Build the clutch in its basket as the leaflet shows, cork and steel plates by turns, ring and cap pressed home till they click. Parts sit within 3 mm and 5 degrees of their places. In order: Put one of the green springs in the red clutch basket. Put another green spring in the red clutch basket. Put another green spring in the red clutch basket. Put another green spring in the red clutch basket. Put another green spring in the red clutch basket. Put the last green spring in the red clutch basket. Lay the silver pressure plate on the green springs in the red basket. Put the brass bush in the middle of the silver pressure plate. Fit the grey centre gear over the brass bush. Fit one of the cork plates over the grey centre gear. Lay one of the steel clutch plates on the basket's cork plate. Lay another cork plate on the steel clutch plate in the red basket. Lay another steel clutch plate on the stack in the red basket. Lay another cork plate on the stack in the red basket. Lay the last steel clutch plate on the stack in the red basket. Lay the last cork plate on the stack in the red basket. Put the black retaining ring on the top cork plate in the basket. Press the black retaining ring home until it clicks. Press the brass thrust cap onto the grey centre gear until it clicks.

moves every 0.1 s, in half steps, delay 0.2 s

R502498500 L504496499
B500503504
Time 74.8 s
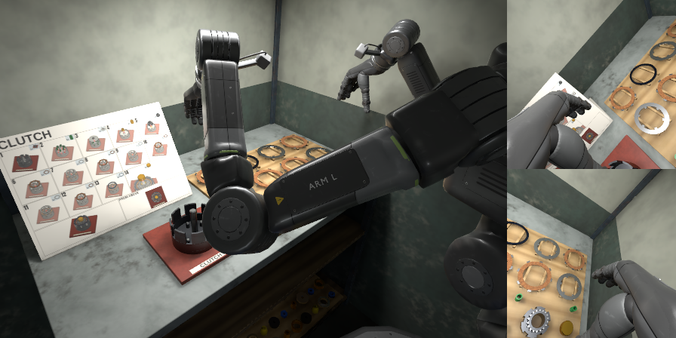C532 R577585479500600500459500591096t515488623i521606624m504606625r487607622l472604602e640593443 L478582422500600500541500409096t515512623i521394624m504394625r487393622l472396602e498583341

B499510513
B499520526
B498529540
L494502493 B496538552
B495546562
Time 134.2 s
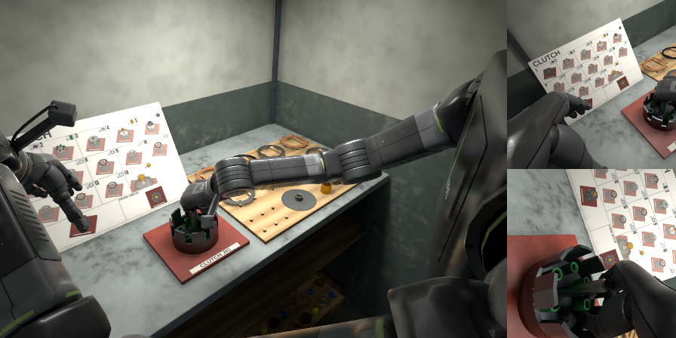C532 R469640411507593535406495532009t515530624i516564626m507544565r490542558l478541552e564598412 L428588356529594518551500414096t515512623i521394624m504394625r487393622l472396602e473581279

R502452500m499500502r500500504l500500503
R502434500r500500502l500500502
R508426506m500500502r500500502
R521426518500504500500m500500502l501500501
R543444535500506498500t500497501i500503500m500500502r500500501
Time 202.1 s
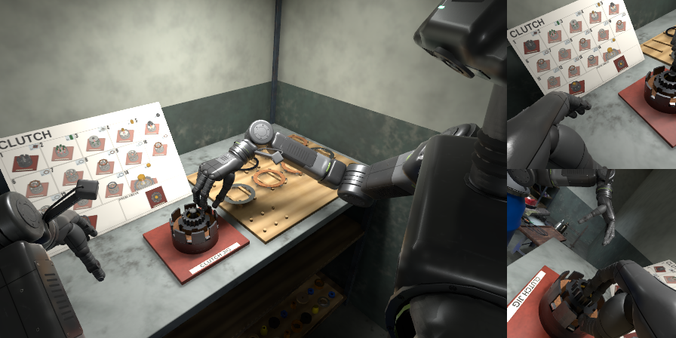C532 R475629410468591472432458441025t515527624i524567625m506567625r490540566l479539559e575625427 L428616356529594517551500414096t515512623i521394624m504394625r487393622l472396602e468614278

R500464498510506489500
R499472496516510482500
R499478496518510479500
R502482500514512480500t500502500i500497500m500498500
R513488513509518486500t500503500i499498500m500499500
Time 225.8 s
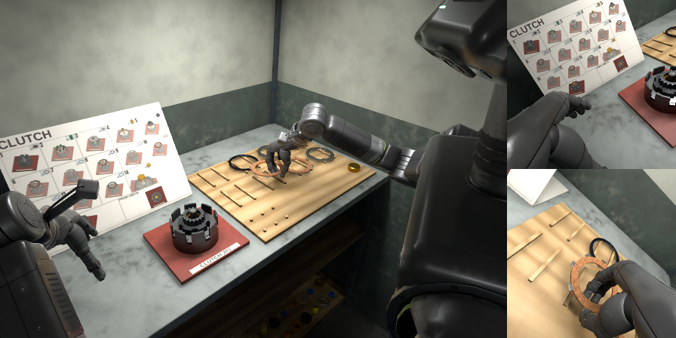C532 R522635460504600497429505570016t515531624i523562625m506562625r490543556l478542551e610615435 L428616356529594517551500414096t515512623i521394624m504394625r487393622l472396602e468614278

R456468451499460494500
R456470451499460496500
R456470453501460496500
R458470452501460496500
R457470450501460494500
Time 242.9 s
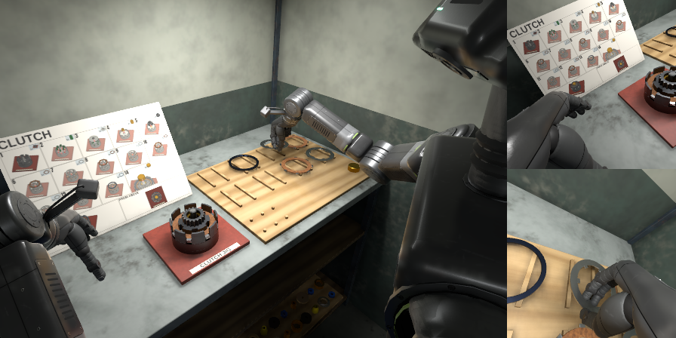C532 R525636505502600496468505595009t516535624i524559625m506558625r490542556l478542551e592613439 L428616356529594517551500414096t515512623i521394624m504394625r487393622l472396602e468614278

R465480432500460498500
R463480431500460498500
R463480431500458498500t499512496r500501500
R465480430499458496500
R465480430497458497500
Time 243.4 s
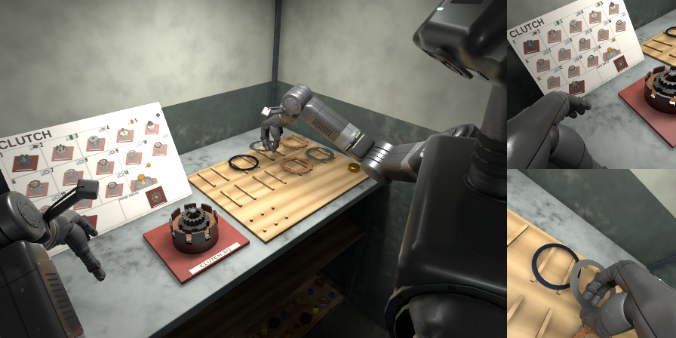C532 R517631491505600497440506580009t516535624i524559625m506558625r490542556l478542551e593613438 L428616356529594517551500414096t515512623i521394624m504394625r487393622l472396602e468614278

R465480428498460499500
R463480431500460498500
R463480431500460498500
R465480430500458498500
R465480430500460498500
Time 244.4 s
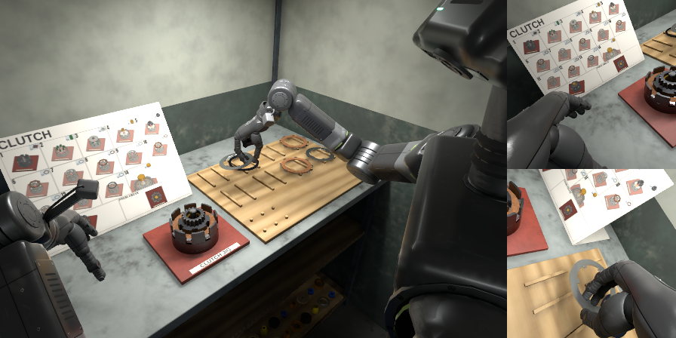C532 R499623457511599502403511521009t515535624i523559625m506558625r490543556l478542551e582613438 L428616356529594517551500414096t515512623i521394624m504394625r487393622l472396602e468614278

R465482430498460499500
R465484430498460499500
R467488432500460498500
R467492432500460498500
R465492432500458498500
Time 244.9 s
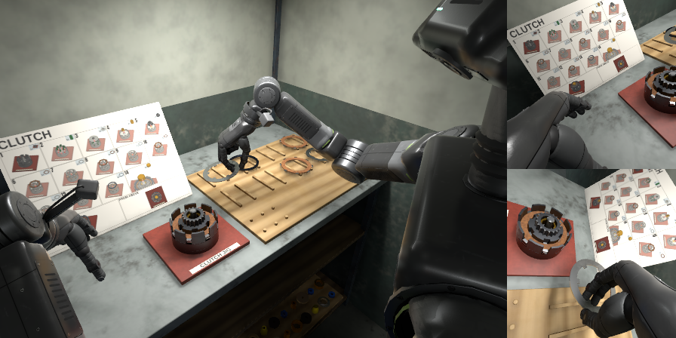C532 R490619440512599505402513485009t515535624i523559625m506558625r490543556l478542551e570611436 L428616356529594517551500414096t515512623i521394624m504394625r487393622l472396602e468614278

R465494432500458498500
R465496432500460498500
R467498430498460499500
R468498434498462499500
R472500443500466498500
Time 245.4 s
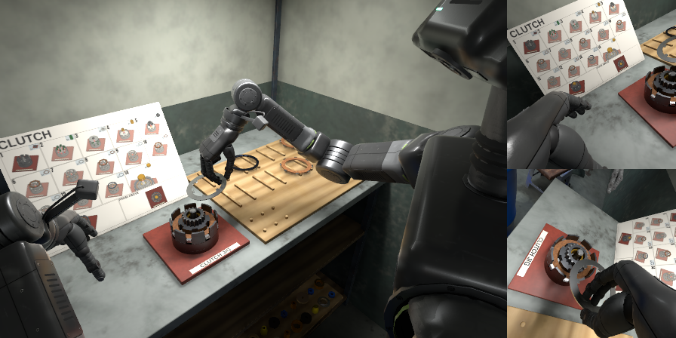C532 R481618423512599510414515452009t515535624i523559625m506558625r490543556l478542551e558609432 L428616356529594517551500414096t515512623i521394624m504394625r487393622l472396602e468614278

R479504454500474498500e471486488
R487516472500484500500e492488502
R495526489e505498505
R501520498498498500500
hold
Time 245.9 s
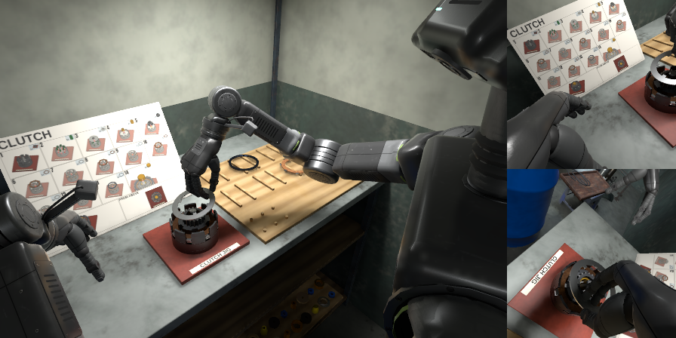C532 R474620410511599512429517431009t515535624i523559625m506558625r490543556l478542551e550607428 L428616356530594517551500414096t515512623i521394624m504394625r487393622l472396602e468614278

hold
R502498500
hold
R502498500
hold
R502498500
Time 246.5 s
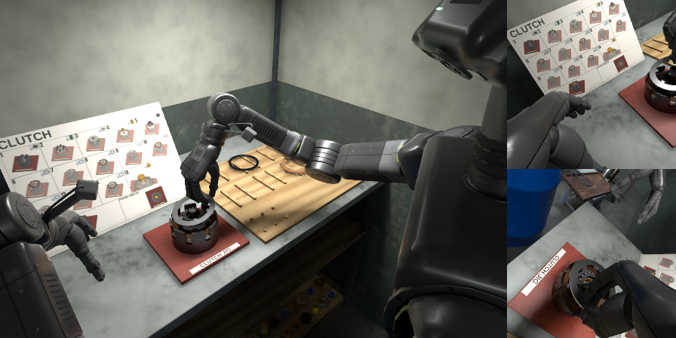C532 R474623410511599512430516430009t515535624i523559625m506558625r490543556l478542551e551607429 L428616356530594517551500414096t515512623i521394624m504394625r487393622l472396602e468614278

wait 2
R504502499502502501500
R504508499504504501500
R503512497502504500500
R501514498502504500500t500509497i499495498m500494497
Rt500503499i500498499m500498499
R502502500t500499500i500501500m500501500
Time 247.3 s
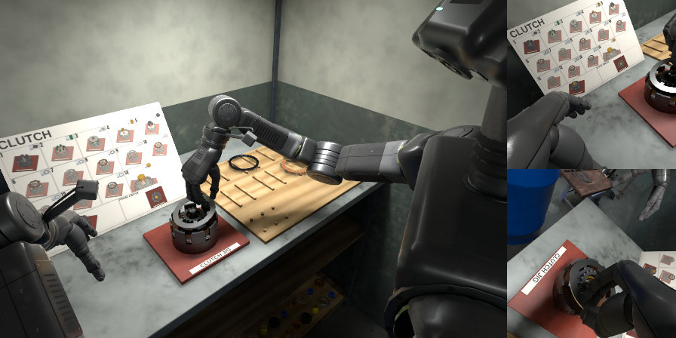C532 R474625410511599513429517432009t515535624i523559625m506558625r490543556l478542551e552608429 L428616356529594517551500414096t515512623i521394624m504394625r487393622l472396602e468614278

R502498500t500499500i500501500m500501500
Rt500498500i500502500m500501500
Rt500495500i500505500m500506500r500499502l500499501
Rt500494501i500506501m500508500r500497503l501498505
Rr500498506l500499503
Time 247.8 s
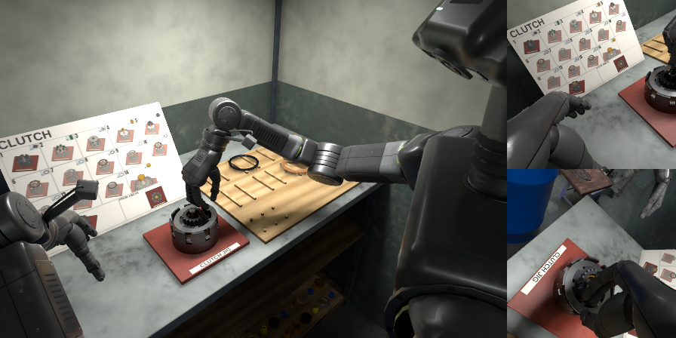C532 R474626410511598514428518433013t515533624i524561625m506560626r490543556l478542551e552609429 L428616356529594517551500414096t515512623i521394624m504394625r487393622l472396602e468614278

Rt500497500i500503500m500503500r500499504l501498505
Rr500500503l501499504
Rr500500502l501499504
Rr500500502l500500502
Rr500500502l500500502
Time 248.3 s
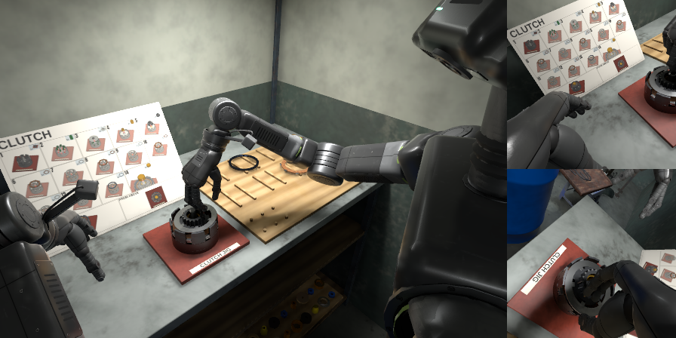C532 R474626410511598514428518433025t515527624i524567625m506567625r490540562l479539557e552609429 L428616356530594517551500414096t515512623i521394624m504394625r487393622l472396602e468614278

Rr500500502
Rr500500502
hold
Rr500500501
hold
R502498500499500502500
R502498500495500505500
R505498503490502511500
R507500504483502516500
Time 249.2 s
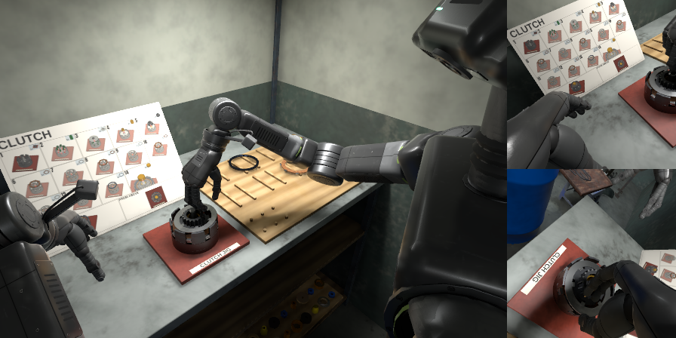C532 R474626410511599513428517433025t515527624i524567625m506567625r490540566l478539560e552609429 L428616356530594517551500414096t515512623i521394624m504394625r487393622l472396602e468614278

R507502504478502520500
R507504504476502522500
R507502504475502524500
R508502506475502526500
R507504504475502526500
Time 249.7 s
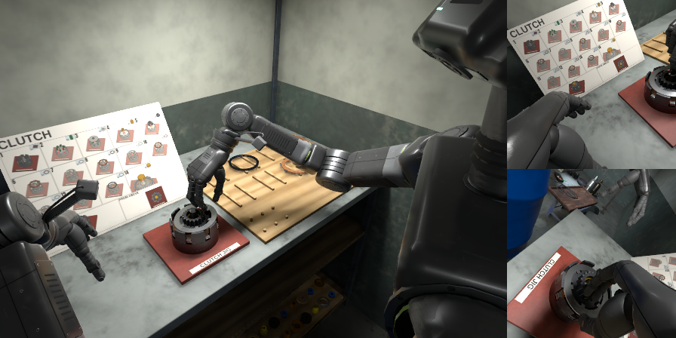C532 R475627410497600499426497433025t515527624i524567625m506567625r490540566l478539560e560615429 L428616356530594517551500414096t515512623i521394624m504394625r487393622l472396602e468614278

R509504504479502523500
R509506502478502522500
R507506503480502521500
R504508501482500519500
R504504501487500515500
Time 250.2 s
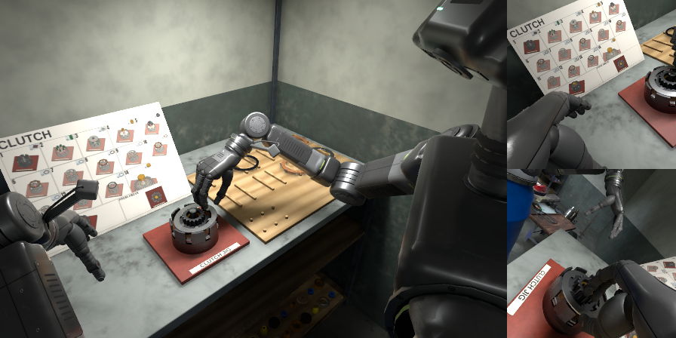C532 R476628411476595479429468438025t515527624i524567625m506567625r490540566l478539560e570624427 L428616356530594517551500414096t515512623i521394624m504394625r487393622l472396602e468614278

R501502498492500510500
R497500495
R492498492
R491498490
R494498491
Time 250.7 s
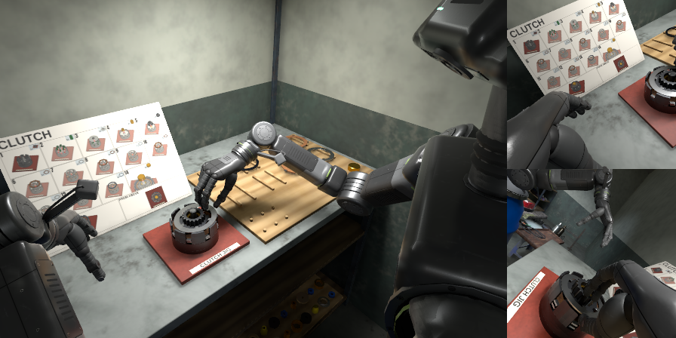C532 R476629411465589470433454442025t515527624i524567625m506567625r490540566l478539560e574629423 L428616356529594517551500414096t515512623i521394624m504394625r487393622l472396602e468614278

hold
hold
hold
R502482500501500498500
R500466498503502495500
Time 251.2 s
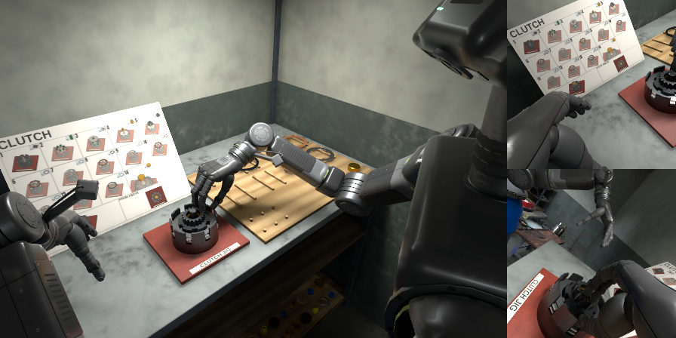C532 R474629409465589470433454442025t515527624i524567625m506567625r490540566l478539560e573629423 L428616356529594517551500414096t515512623i521394624m504394625r487393622l472396602e468614278

R499464496509504488500
R499474496516508480500
R499480496519510477500
R502482500516510482500t500499501
R515486511511514485500
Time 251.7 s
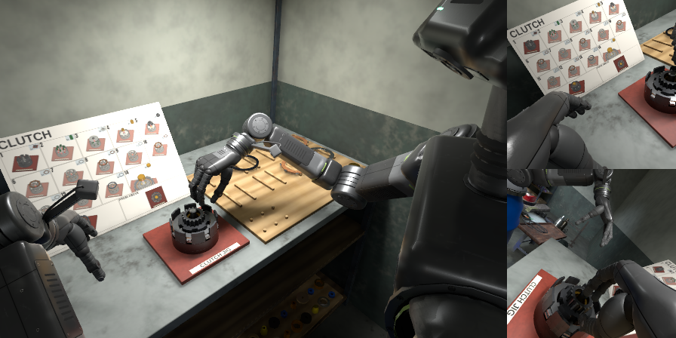C532 R474624409470592475429461441025t515527624i524567625m506567625r490540566l478539560e569624426 L428616356529594517551500414096t515512623i521394624m504394625r487393622l472396602e468614278

R531490528504520491500
R553494549496526499500
R571496567491534504500
R580500578489538505500
R582502577488540503500
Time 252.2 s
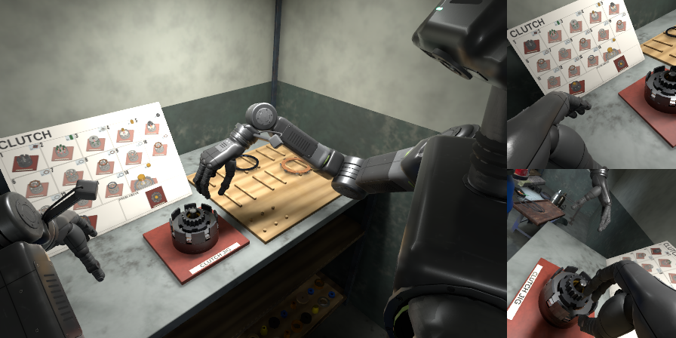C532 R479621415480597486416476451026t514526625i524567625m506567625r490540566l478539560e573621430 L428616356530594517551500414096t515512623i521394624m504394625r487393622l472396602e468614278

R579506574490538500500
R576508570493538497500e587502496
R572512569496540493500e577498494
R569516566497540488500e567492495
R567518564499540486500e561486496
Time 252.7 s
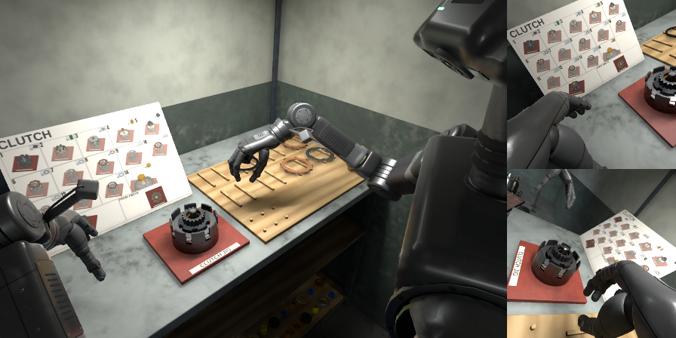C532 R499622434473595486406471484026t514526625i524567625m506567625r490540566l478539560e599623432 L428616356530594517551500414096t515512623i521394624m504394625r487393622l472396602e468614278

R564518561501538485500e552486496
R564516563500538484500e549488497
R564516563500538484500
R564516563500538484500
R564518561501538485500
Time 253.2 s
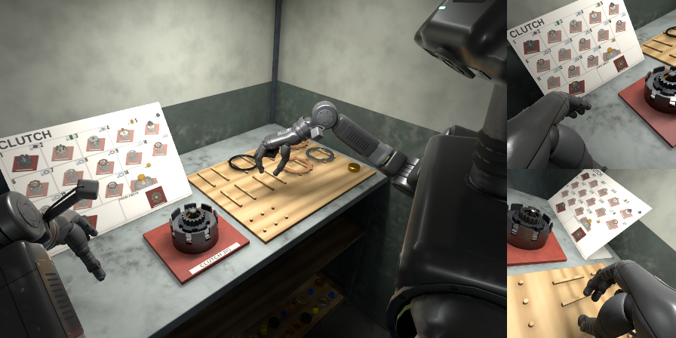C532 R516627451480598493403482517026t514526625i524567625m506567625r490540566l478539560e614620430 L428616356530594517551500414096t515512623i521394624m504394625r487393622l472396602e468614278

R566518562501538485500
R566518562499538486500
R564516563498540484500
R562516561500538484500
R559516560501536485500
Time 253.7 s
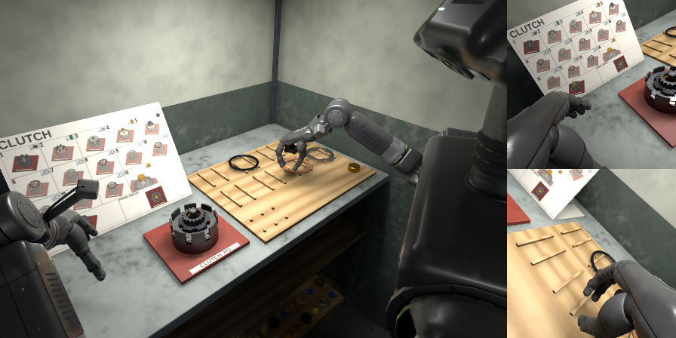C532 R533632467491599496413494549026t514526625i524567625m506567625r490540566l478539560e623618428 L428616356529594517551500414096t515512623i521394624m504394625r487393622l472396602e468614278

R556514555501534487500
R545510543500526490500
R529506528500518492500
R515502513
hold
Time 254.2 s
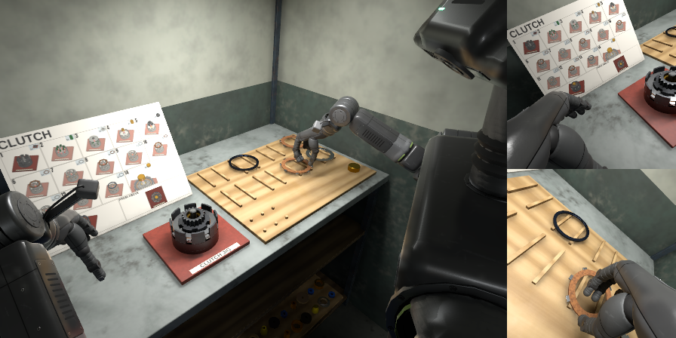C532 R547637482501600497431503572026t514526625i524567625m506567625r490540566l478539560e626615428 L428616356529594517551500414096t515512623i521394624m504394625r487393622l472396602e468614278

hold
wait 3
R499498496
hold
R499496496
hold
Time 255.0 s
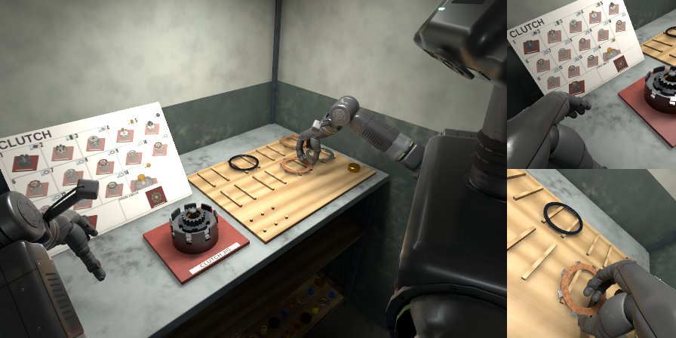C532 R549637484503600497434505575026t514526625i524567625m506567625r490540566l478539560e627615429 L428616356529594517551500414096t515512623i521394624m504394625r487393622l472396602e468614278

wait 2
R501512498
R501526498
R501538498
R501536498502502500500
R501532498
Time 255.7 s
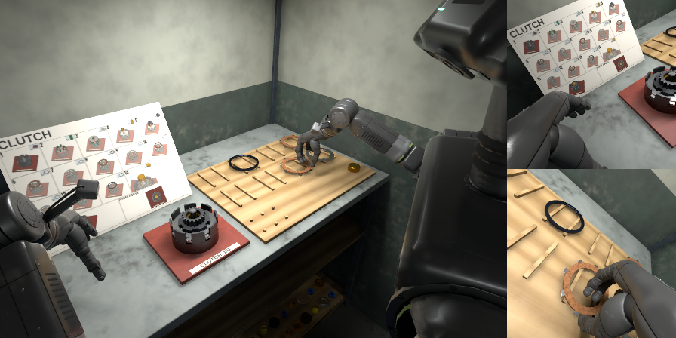C532 R549639484503600496434505575026t514526625i524567625m506567625r490540566l478539560e627616428 L428616356529594517551500414096t515512623i521394624m504394625r487393622l472396602e468614278

R500524498
R501512498
R501502498
hold
Rt501505499i500499500m500497500
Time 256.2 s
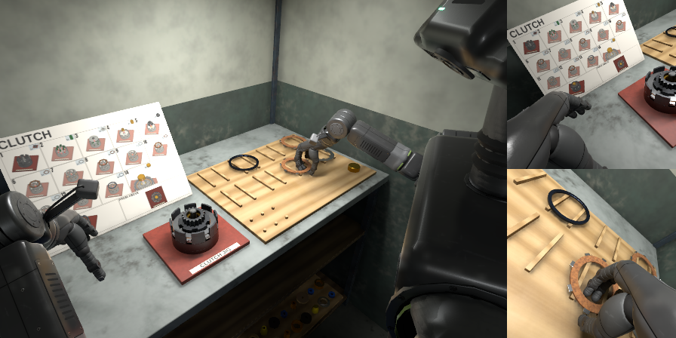C532 R549647484503600497435504576026t514526625i524567625m506567625r490540566l478539560e627619425 L428616356529594517551500414096t515512623i521394624m504394625r487393622l472396602e468614278

Rt501507499i500496500m500495500
Rt500506500
Rt500504500m500495500
Rt500498500i500496500m501500500
Ri500496500
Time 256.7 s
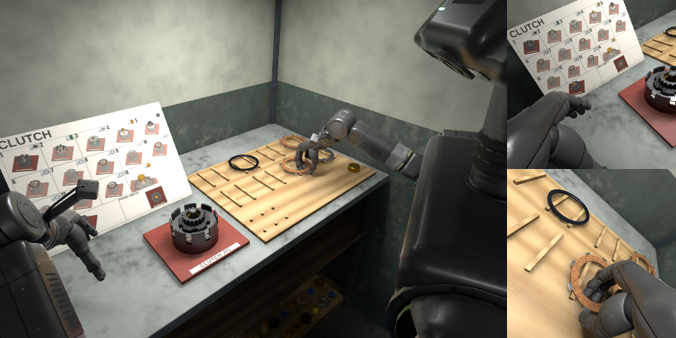C532 R549647484503600497435504576018t515530625i524564625m506564625r490540566l478539560e627619425 L428616356529594517551500414096t515512623i521394624m504394625r487393622l472396602e468614278

Rt500504499i499500500m500498499
Rt501511498i499498499m499495499r500500498l500500498
Rt501516496i499496498m499493497r500500497l501500497
Ri499494498
Rm500493497r500500497l501501497
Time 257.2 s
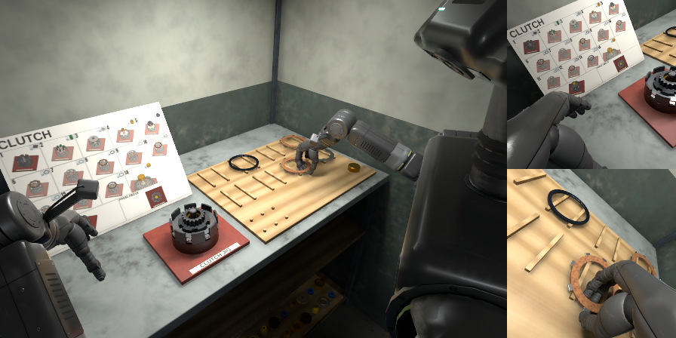C532 R549647484503600497435504576017t515531624i523563625m506563625r490540565l478539559e627619425 L428616356529594517551500414096t515512623i521394624m504394625r487393622l472396602e468614278

R501494498r500500497
R501488498l501500498
R501480498r500500497l500500498
R500474498
R500472498r500501497l500500498
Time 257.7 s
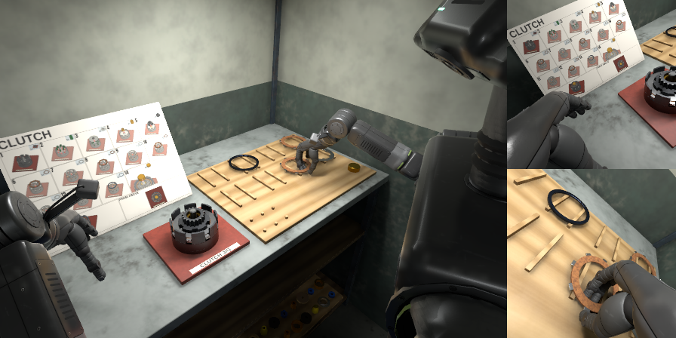C532 R549647484503600497435504576016t515532624i523563625m507562625r490540561l479540555e627619426 L428616356529594517551500414096t515512623i521394624m504394625r487393622l472396602e468614278

R501474498
R501482498r500501498l500501498
hold
hold
R500496498t500513496r499501499l500501499
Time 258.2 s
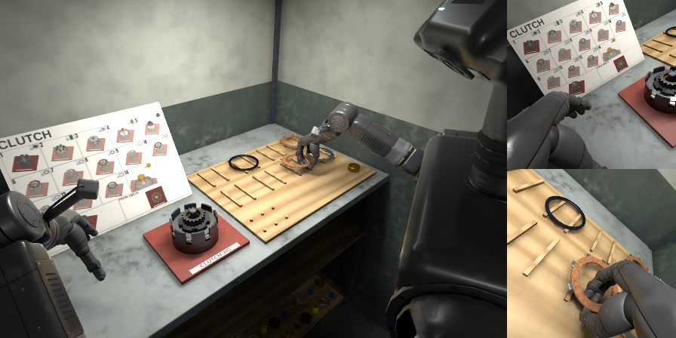C532 R549642484503600497435504576015t515532624i523563625m507562625r490541557l479540552e627617427 L428616356529594517551500414096t515512623i521394624m504394625r487393622l472396602e468614278

hold
R499488496
R499472496500498500500r500502499
R491460488500492500500
R475458473500484498500
R458464454499474496500
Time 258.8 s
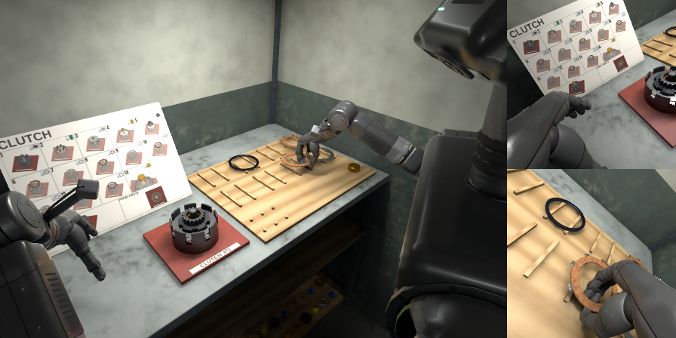C532 R549640483503600497434505575015t515532624i523563625m507563625r490542556l478542551e627616428 L428616356529594517551500414096t515512623i521394624m504394625r487393622l472396602e468614278

R444468443501466496500
R438474437501462496500
R435474433499460496500
R435474433499460496500e452492524
R435474433499460496500
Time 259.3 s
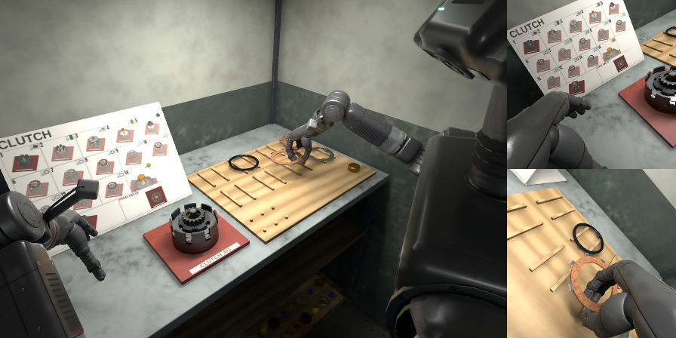C532 R538632473507600498419507558015t515532624i523563625m507563625r490543555l478542551e622611434 L428616356529594517551500414096t515512623i521394624m504394625r487393622l472396602e468614278

R432476432499460496500
R435474433499460496500
R434474431499460496500
R435474433501460496500
R435476433499460496500
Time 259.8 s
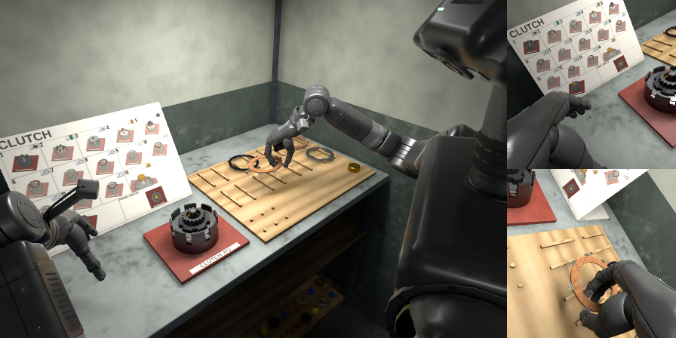C532 R522626457512599501404511527015t515532624i523563625m507563625r490543555l478542551e608609439 L428616356529594517551500414096t515512623i521394624m504394625r487393622l472396602e468614278

R435476433499460496500
R437476433499460496500
R437478433501460496500
R437482433499460496500m499492497
R437486433499460496500
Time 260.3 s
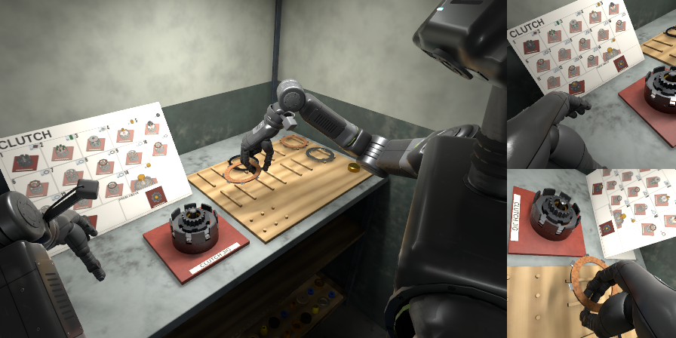C532 R505621441515599506402516493015t515532624i523563625m507563625r490543555l478542551e587609441 L428616356529594517551500414096t515512623i521394624m504394625r487393622l472396602e468614278

R435488433499460496500
R435492433501460496500
R437494433501460496500
R439496432499460496500e427472478
R445498439499464496500e435470478
